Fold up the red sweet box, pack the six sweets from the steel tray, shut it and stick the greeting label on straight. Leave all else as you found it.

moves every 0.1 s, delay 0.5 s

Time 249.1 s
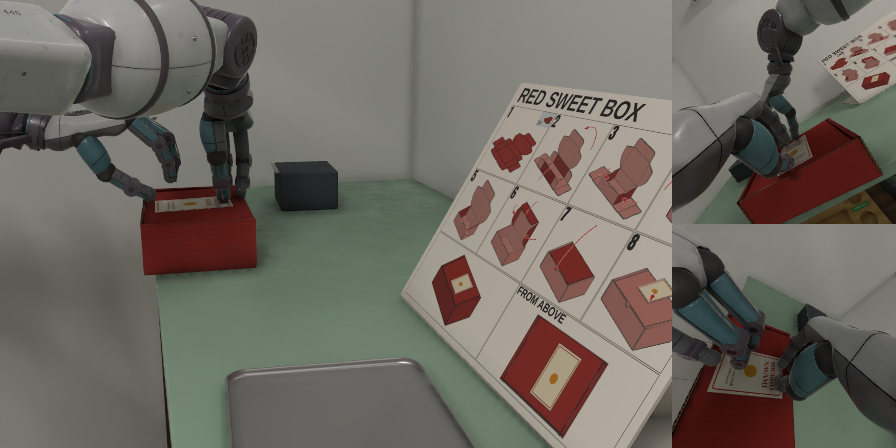C515 R456558522500600501507499600017t523541652i529576654m506579654e413503392 L431553515563577513425564485021t522462653i530421655m506421655e264554511

R501502500 L501529501t500495500m500505500
L506523502t500495500i500504499
L509516502t500497499i499504498m500502499
L511508502t501490496i499508497m500504498
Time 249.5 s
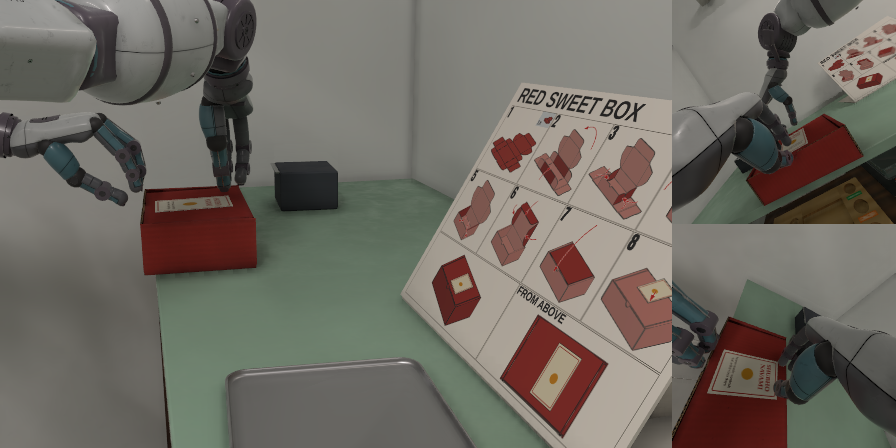C515 R456552522501600500507499600029t521534653i530583655m506583654e414501391 L420556513564575514426566484007t522456653i530428655m506428655e253552506

L512505502500500501500t501488495i499509496m500504498
L512502503t501495499i500504499m500501500
L512502503t501498500i500502499m500499501
L512501503t501499500
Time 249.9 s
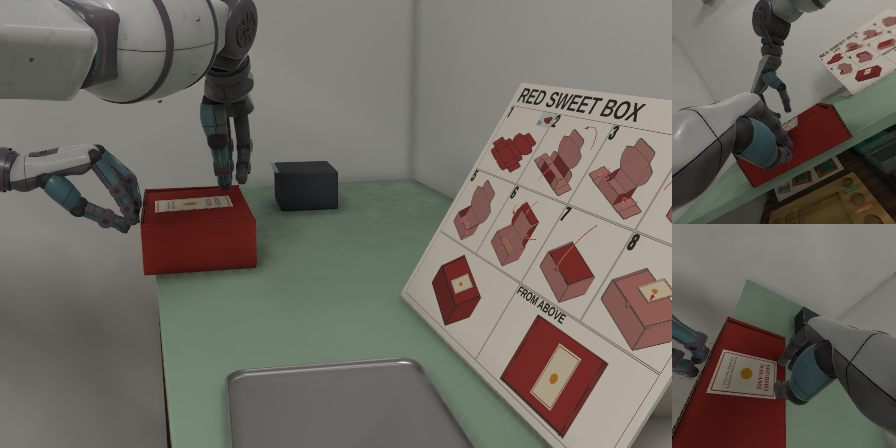C515 R456552522500600500507500600030t521533653i530583655m506583654e414501391 L420567513565574515428567483000t521451654i530435655m506435655e251553497

L512501503i500502499
L510501502m500499500
L506501501
L503500501
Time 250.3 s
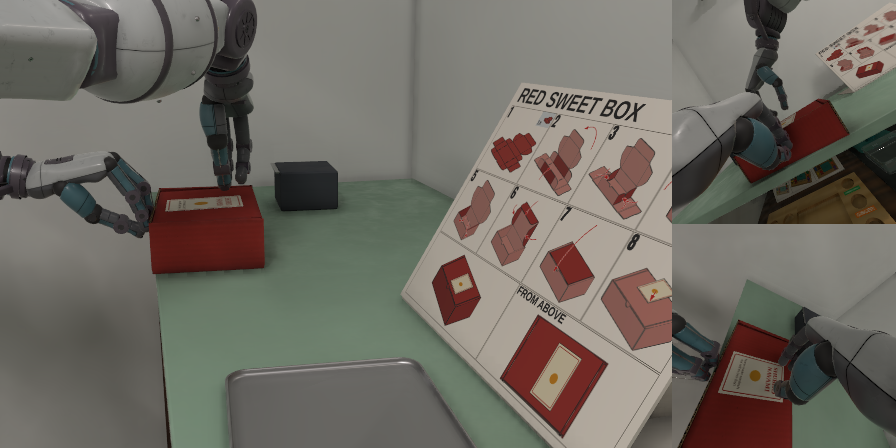C515 R456552522500600500507500600030t521533653i530583655m506583654e414501391 L426569514565574515428567483000t521449652i530436654m506438653e256554498

hold
L500501500
hold
hold
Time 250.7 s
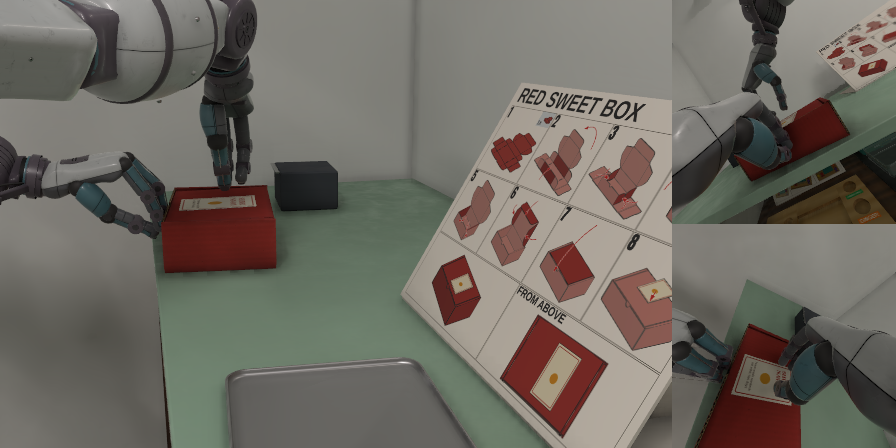C515 R456552522500600500507500600030t521533653i530583655m506583654e414501391 L430569516565574515428567483000t521450653i530435654m506438654e261555499

hold
L499501500
hold
L499500499
R500501500
hold
